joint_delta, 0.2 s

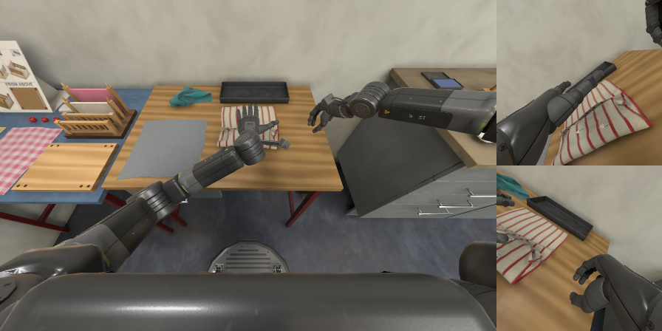R joints 106 53 -123 93 -103 31 -131, 570 -259 893, -2 20 -98, 100 9 0, 22, tips 15 28 124, 24 65 125, 7 65 126, -10 40 66, -21 39 59. L joints 44 9 -61 99 -15 -81 62, 549 -19 878, 44 1 -90, -90 0 -44, 61, tips 101 -72 65, 27 -144 97, 5 -152 103, -17 -142 101, -40 -123 85. Torso joints 281. Base. Head 0 54. Camera 89 -2 1358, 54 0 -84, 0 -100 0

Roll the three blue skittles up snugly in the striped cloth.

R500500500500500500500501t500500500i500500500m500500500r500499499l500500500 L488497498492498507508510t508512495i500500500m500499499r500497496 B500500500
